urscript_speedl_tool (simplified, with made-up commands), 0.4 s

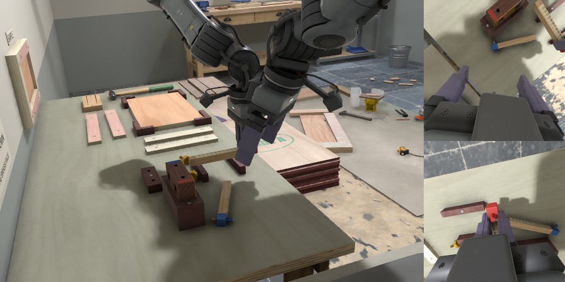R 56 399 897, 0 100 0, 32 0 -95, 17. L 64 292 669, -31 93 18, 50 0 86, 94. Base. Camera 482, -2 38 92, 100 6 0

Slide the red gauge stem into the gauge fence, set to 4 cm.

right: speedl(in_tool([-0.021, 0.203, 0.004, 0.00, 0.00, 0.00]), a=5)
right: rq_move(255)
left: speedl(in_tool([0.000, 0.000, 0.000, 0.00, 0.00, 0.00]), a=5)
left: rq_move(0)
set_base([0.000, 0.000, 0.000])
